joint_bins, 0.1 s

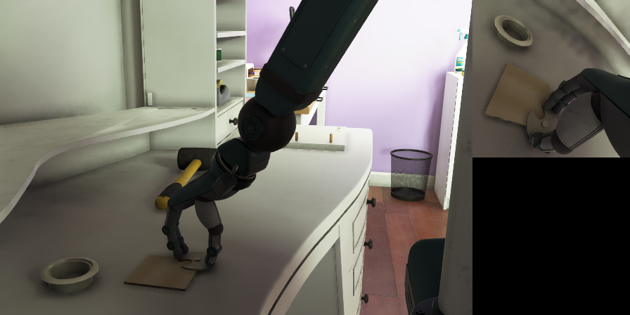R joints -69 27 121 -5 0, 230 492 20, 0 0 -100, 36 93 0, 42, tips 15 17 124, 21 72 125, 4 76 125. Torso joints 482. Camera -440 272 351, 94 22 -25, 23 -97 0

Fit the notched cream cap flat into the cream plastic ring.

128 126 129 130 128 71 128 129 128 128 128 128 128 128 128 128
